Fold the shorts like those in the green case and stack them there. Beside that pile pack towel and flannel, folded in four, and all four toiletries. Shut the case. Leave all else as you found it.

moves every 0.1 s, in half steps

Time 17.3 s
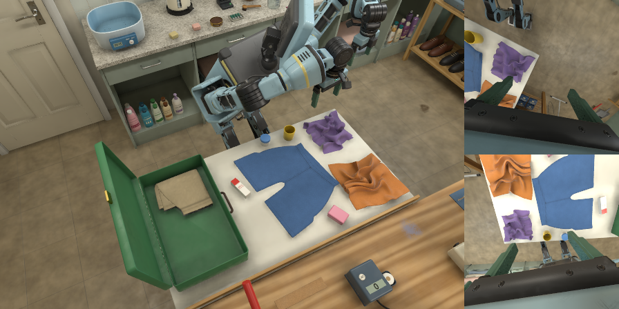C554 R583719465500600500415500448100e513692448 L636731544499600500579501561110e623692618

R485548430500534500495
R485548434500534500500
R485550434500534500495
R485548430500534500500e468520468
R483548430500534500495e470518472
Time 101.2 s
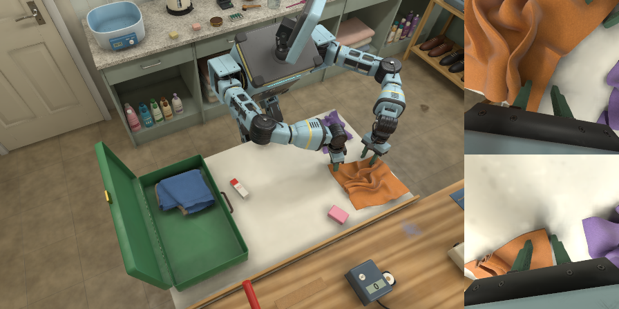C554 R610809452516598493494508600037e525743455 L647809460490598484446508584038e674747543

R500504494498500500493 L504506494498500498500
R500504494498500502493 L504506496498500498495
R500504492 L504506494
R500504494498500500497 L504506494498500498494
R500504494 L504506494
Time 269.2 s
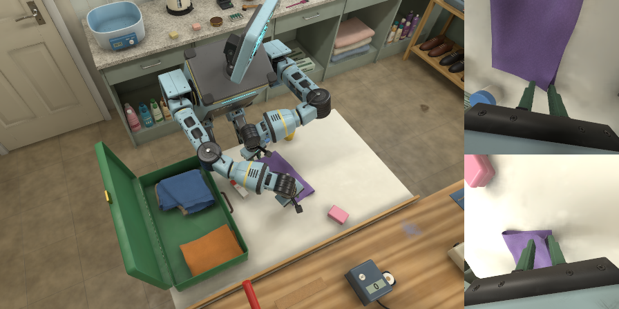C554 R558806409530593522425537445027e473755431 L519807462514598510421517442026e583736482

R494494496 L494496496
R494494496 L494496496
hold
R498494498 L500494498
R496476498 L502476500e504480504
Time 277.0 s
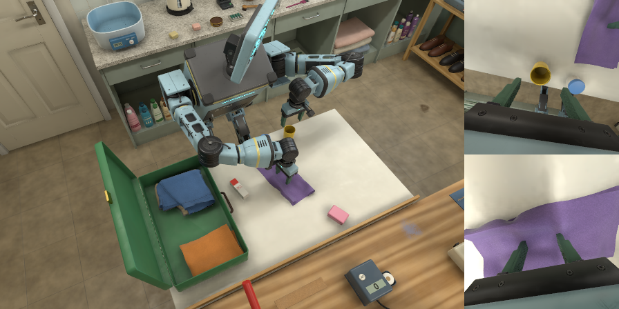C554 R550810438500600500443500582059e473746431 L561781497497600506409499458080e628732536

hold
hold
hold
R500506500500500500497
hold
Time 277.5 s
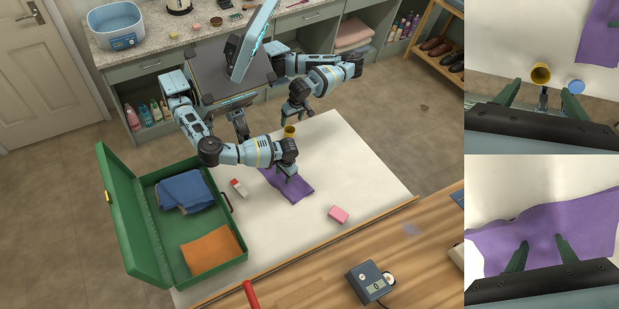C554 R550810438500600500443500582053e473746431 L561781497497600506409499458080e628732536

hold
hold
R500506500500500500495
hold
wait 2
R500506500500500500496
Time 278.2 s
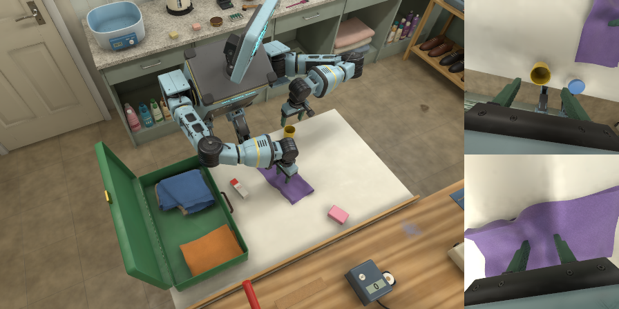C554 R550810438500600500443500582049e473746431 L561781497497600506409499458080e628732536

hold
hold
hold
R500506500500500500496
hold
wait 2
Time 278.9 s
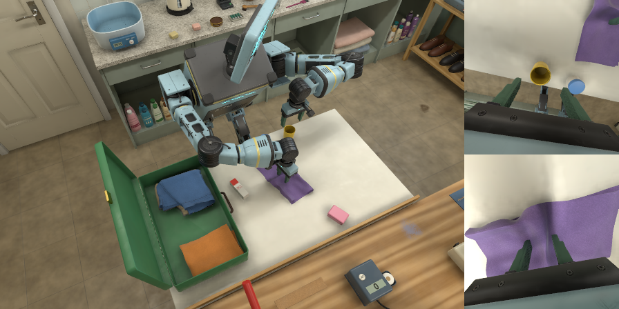C554 R550810438500600500443500582041e473746431 L561781497497600506409499458080e628732536

R500506500500500500495
hold
hold
hold
R500506498500500500497
hold
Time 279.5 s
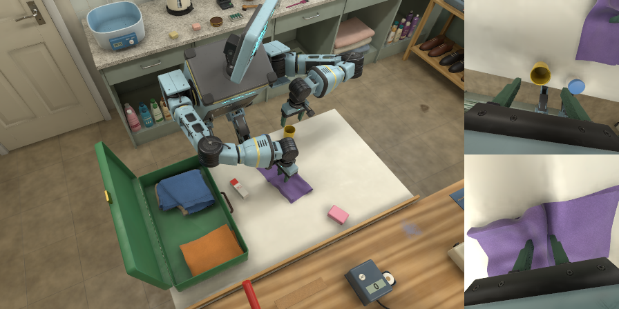C554 R550810438500600500443500582034e473746431 L561781497497600506409499458080e628732536

hold
hold
R500506500500502500495
hold
hold
hold
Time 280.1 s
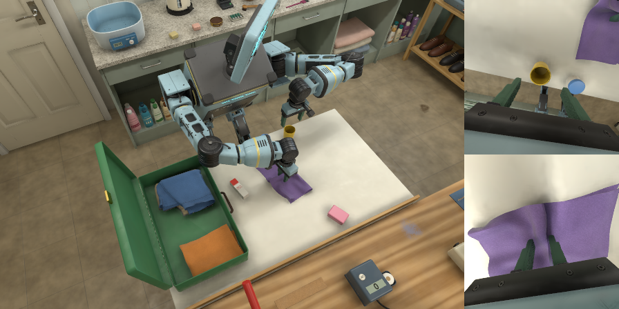C554 R550810438500600500444500583029e473746431 L561781497497600506409499458080e628732536

R498506500500500500496
hold
hold
hold
R500506498500500500496
hold
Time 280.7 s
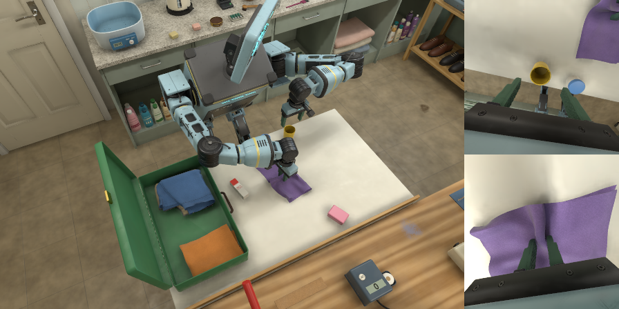C554 R550810438500600500444500583021e473746431 L561781497497600506409499458080e628732536

hold
hold
R500506500500500500495
hold
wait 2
R500506500500498500495
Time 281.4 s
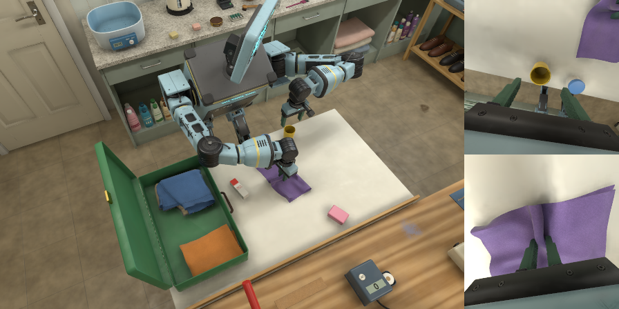C554 R550810438500600500444501583018e473746431 L561781497497600506409499458080e628732536

hold
R500506498500500502493
R500506500502500502493
R500508500502500500494
R498508500500500500495
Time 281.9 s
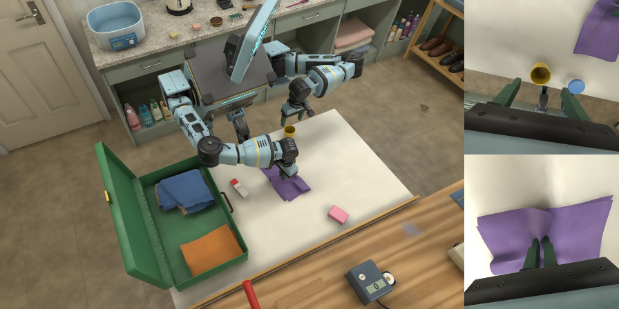C554 R550809438500600500443500582005e473746431 L561781497497600506409499458080e628732536

hold
hold
hold
R500510500500500500490
hold
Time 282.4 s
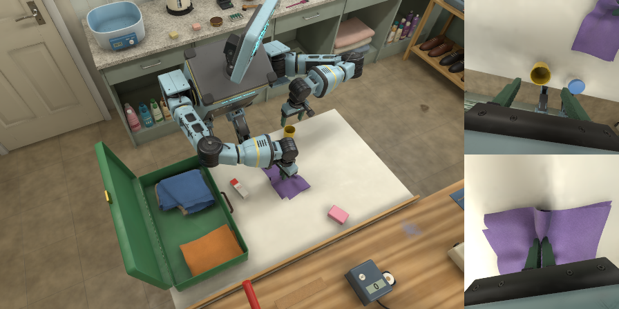C554 R550809438501600500443500582004e473746431 L561781497497600506409499458080e628732536

hold
hold
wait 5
R498502500
R498496500
R500492498
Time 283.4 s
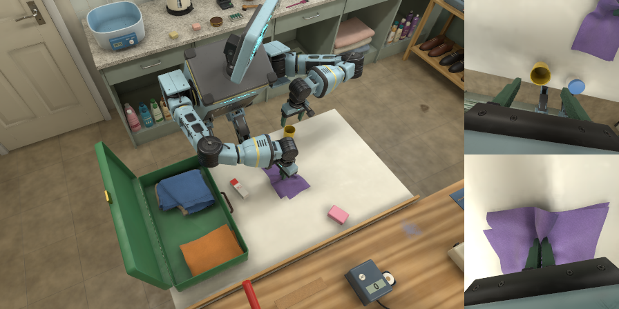C554 R549809438500600500443500582004e473746431 L561781496497600506409499458080e628732536

R500488498
R500486500
R500484500
R500480500
R500474500
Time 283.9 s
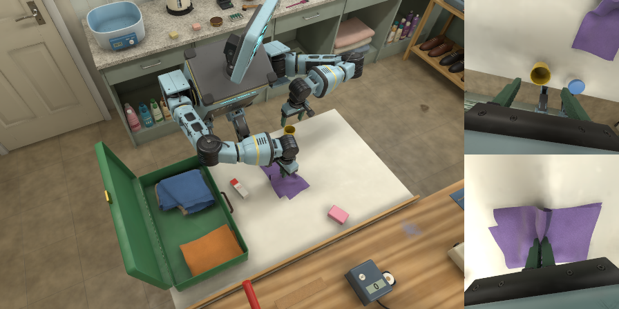C554 R549804438500600500443500582004e473744431 L561781496497600506409499458080e628732536

R500472500
R500470500
R500472500
R500472500
R500472500
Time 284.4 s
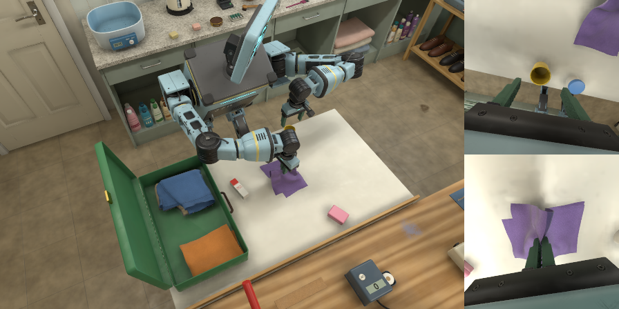C554 R549797438501600500443500582004e473740431 L561781496497600506409499458080e628732536

R500472500
R500484500
hold
hold
hold
R500486500
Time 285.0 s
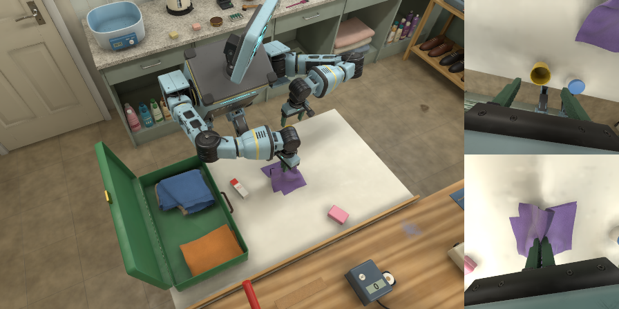C554 R549793438500600500443500582004e472738431 L561781496497600506409499458080e628732536

R500470500
R500464500
R500466500
R500466500
R500464500
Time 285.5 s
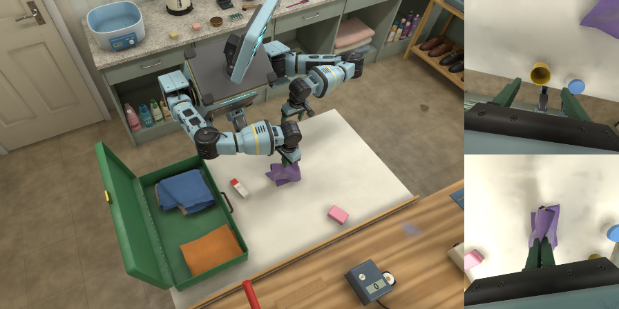C554 R549783438500600500443500582004e473733432 L561781496497600506409499458080e628732536

R494462498500502502500
R488458496500504502500
R486454492500506500500
R486454492500506500500
R488454492500506500500
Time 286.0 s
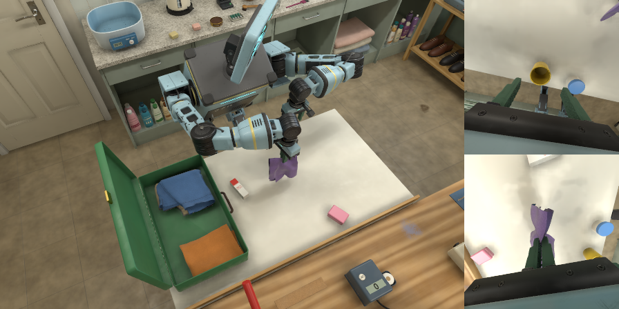C554 R546771437500600500447500585004e471728432 L561781496497600506409499458080e628732536

R488458494500506500500
R492474496
hold
R500500500
hold
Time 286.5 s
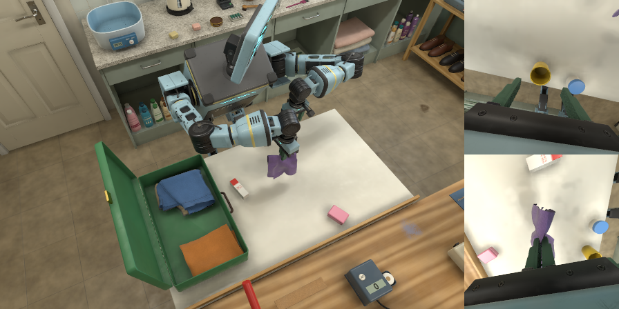C554 R545767436500600500449500586004e469725432 L561781496497600506409499458080e628732536

hold
hold
hold
hold
hold
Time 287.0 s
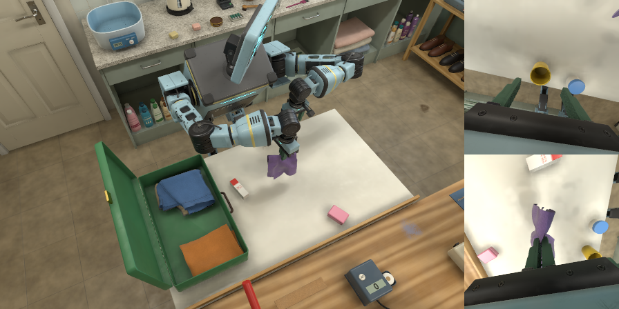C554 R545767436500600500449500586004e469725432 L561781496497600506409499458080e628732536

hold
hold
hold
hold
R490486492500502500500
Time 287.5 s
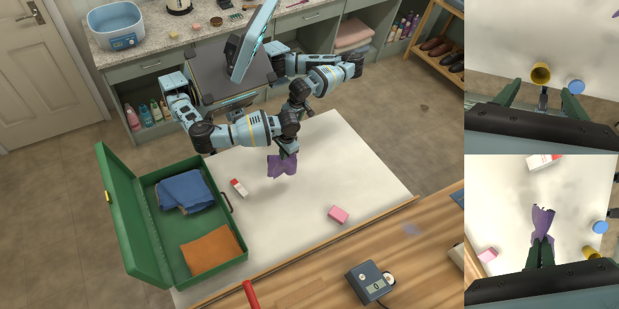C554 R545767436500600500449500586004e469725432 L561781496497600506409499458080e628732536

R478472482
R468466476500504500500
R464470474500504500500
R460474472500504500500
R458476470500504500500e460486490
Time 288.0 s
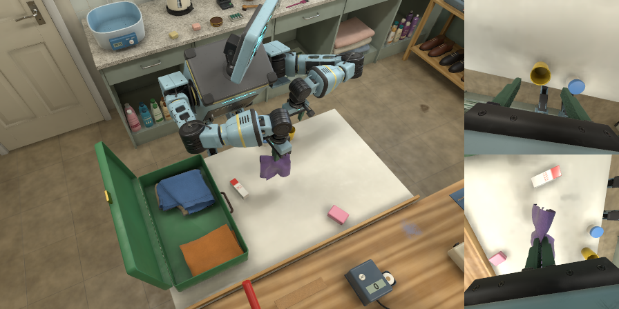C554 R536759429500600500452500588004e462722430 L561781496497600506409499458080e628732536

R452476466500504500500e454484490
R446478462500504500500e448486490
R440482460500504500500e444480492
R436486457500504502500e442482494
R432486453500504500500e438488494
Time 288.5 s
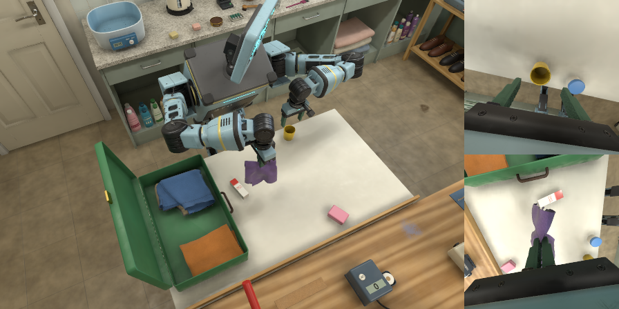C554 R520754418500600500455500589004e447717427 L561781496497600506409499458080e628732537

R428490449500504500500
R422490447500504500500
R424494449500504502500
R454498468
R484500490
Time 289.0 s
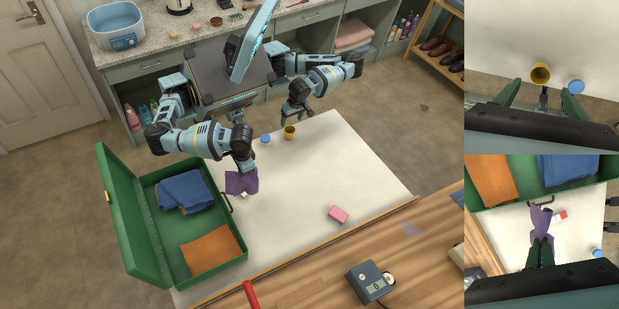C554 R503752407500600501458499591004e432718426 L561781496497600506409499458080e628732536

hold
hold
hold
hold
hold
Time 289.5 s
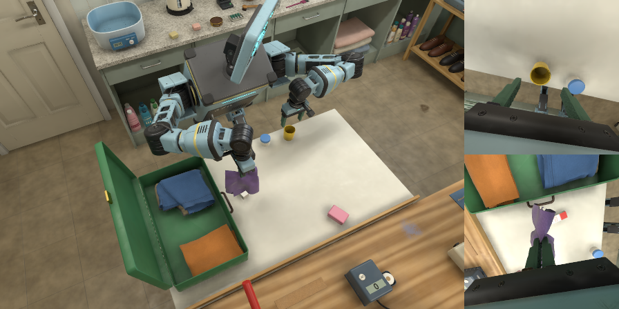C554 R503752407499600500458499591004e432718426 L561781496497600506409499458080e628732536

hold
hold
hold
hold
hold
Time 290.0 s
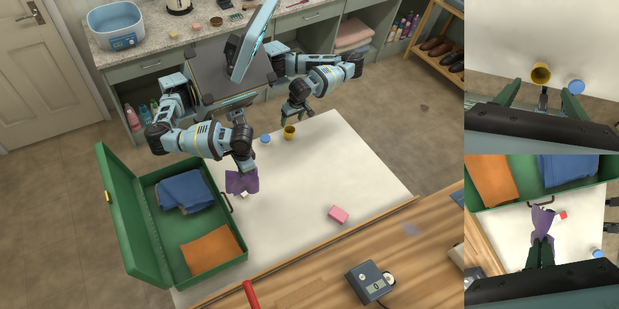C554 R503752407499600500458499591004e432718426 L561781496497600506409499458080e628732536

hold
hold
hold
hold
hold
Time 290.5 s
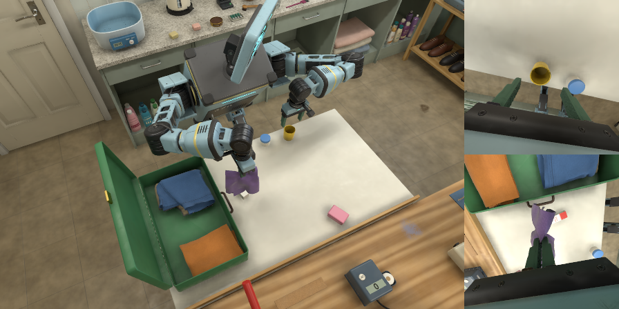C554 R503752407499600500458499591004e432718426 L561781496497600506409499458080e628732536

hold
hold
hold
hold
hold
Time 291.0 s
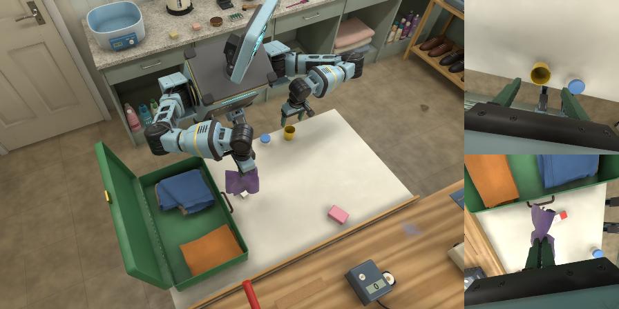C554 R503752407499600500458499591004e432718426 L561781496497600506409499458080e628732536

hold
hold
hold
hold
hold
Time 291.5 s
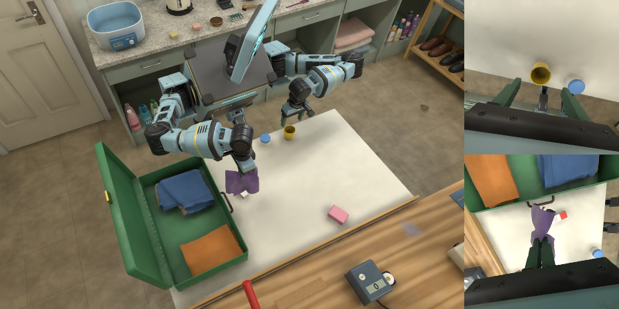C554 R503752407499600500458499591004e432718426 L561781496497600506409499458080e628732536

hold
R476498484498502498500
R452498466
R440498460
R440498462
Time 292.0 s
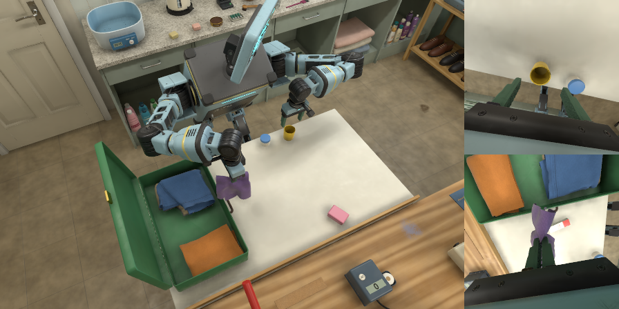C554 R495752402501600500458500591004e425719426 L561781496497600506409499458080e628732537

R442498462
R442500462
R438510460e460504506
R434518457
R432522457
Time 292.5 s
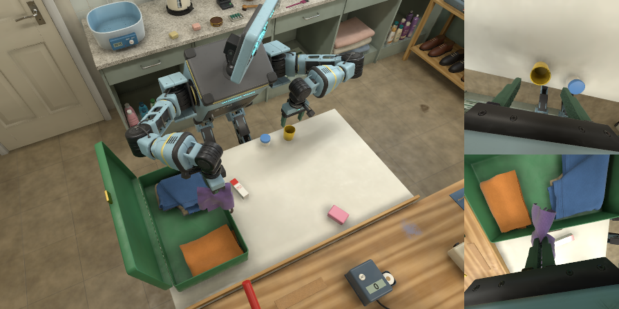C554 R476754390500600500458500591004e414722427 L561781496497600506409499458080e628732537

R436526459
R456536472
R478546486
R488552490
R490550492
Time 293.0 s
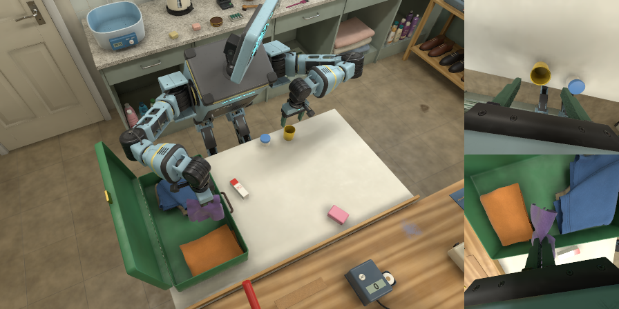C554 R467765384500600500458500591004e407728428 L561781496497600506409499458080e628732537

R492532496
hold
R502500500
hold
hold
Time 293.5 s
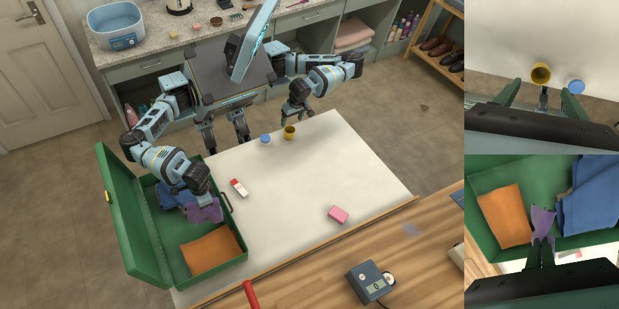C554 R467768384500600500458500591004e405730427 L561781496497600506409499458080e628732536

hold
hold
hold
hold
hold
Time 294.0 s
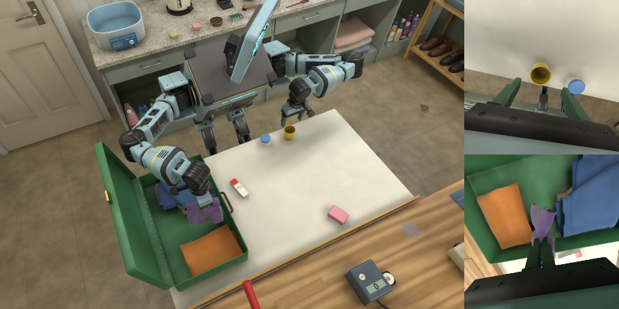C554 R467768384500600500458500591004e405730427 L561781496497600506409499458080e628732536

hold
hold
hold
hold
hold
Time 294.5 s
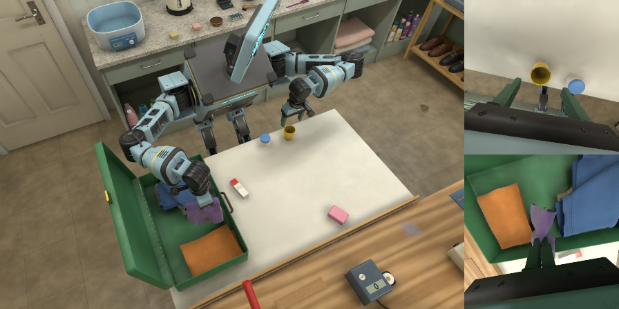C554 R467768384500600500458500591004e405730427 L561781496497600506409499458080e628732536

hold
hold
hold
hold
hold
hold
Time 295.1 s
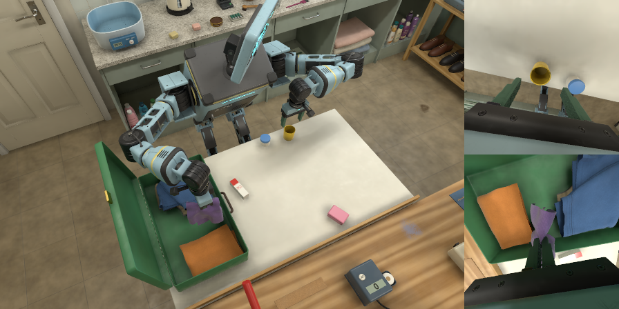C554 R467768384500600500458500591004e405730427 L561781496497600506409499458080e628732536

hold
R500512498
R500526496
R500532494
R500530492
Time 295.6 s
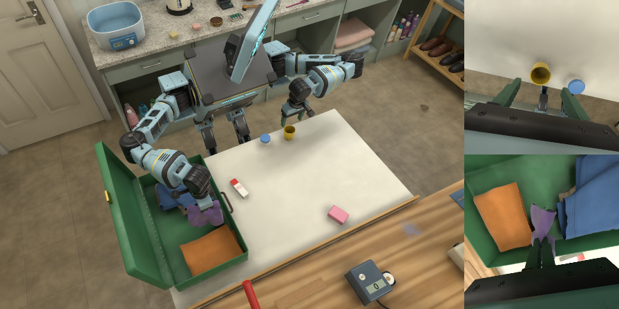C554 R467773383500600500458500591004e405732427 L561781496497600506409499458080e628732536

R504524482
R510516470
R516514466498500498500
R516516464496500498500
R514514464
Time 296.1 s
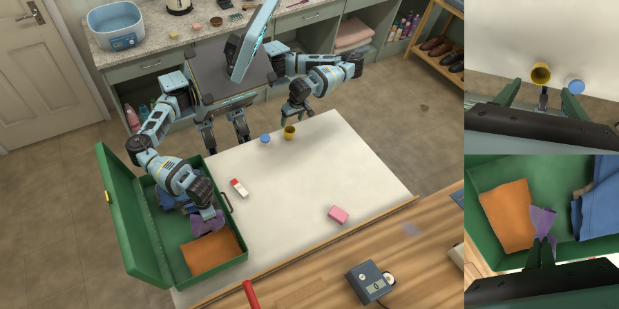C554 R470778376501600499458501591004e411734425 L561781496497600506409499458080e628732536

R514512464496500498500
R516512464494500498500e526500494
R516512462494500498500e528498494
R516512462494500498500
R516512462494500498500
